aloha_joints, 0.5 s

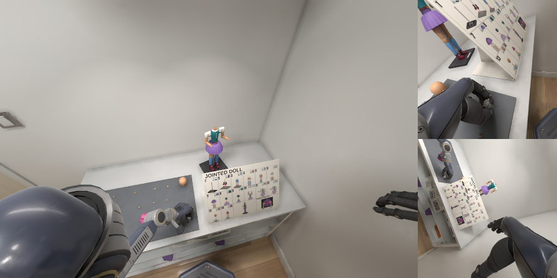R joints 91 65 -45 114 98 -101 -49, 358 -364 493, 30 -17 -94, 51 86 0, 96, tips 15 -12 123, 21 106 124, 4 106 125, -13 107 122, -28 104 102. L joints -32 -29 32 87 54 -34 -38, 311 222 27, -5 -21 -98, -98 20 0, 6, tips 15 -37 124, 24 -56 125, 6 -60 125, -10 -40 62, -21 -40 55. Torso joints 721. Base. Camera 109 29 848, 69 27 -68, 36 -93 0
[-0.559, -0.511, 0.561, 1.516, 0.940, -0.598, -0.660, 0.06, 0.015, -0.037, 0.124, 0.024, -0.056, 0.125, 0.006, -0.060, 0.125, -0.010, -0.040, 0.062, -0.021, -0.040, 0.055, 1.589, 1.141, -0.785, 1.982, 1.704, -1.755, -0.861, 1.00, 0.015, -0.012, 0.123, 0.021, 0.106, 0.124, 0.004, 0.106, 0.125, -0.013, 0.107, 0.122, -0.028, 0.104, 0.102, 0.721, 0.000, 0.000, 0.000]

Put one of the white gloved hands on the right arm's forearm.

[-0.533, -0.541, 0.559, 1.620, 0.886, -0.657, -0.585, 0.00, 0.016, -0.049, 0.120, 0.023, -0.051, 0.123, 0.005, -0.053, 0.123, -0.010, -0.041, 0.057, -0.021, -0.041, 0.052, 1.589, 1.142, -0.785, 1.982, 1.703, -1.754, -0.861, 1.00, 0.015, -0.012, 0.123, 0.021, 0.106, 0.124, 0.004, 0.106, 0.125, -0.013, 0.107, 0.122, -0.028, 0.104, 0.102, 0.721, 0.000, 0.000, 0.000]
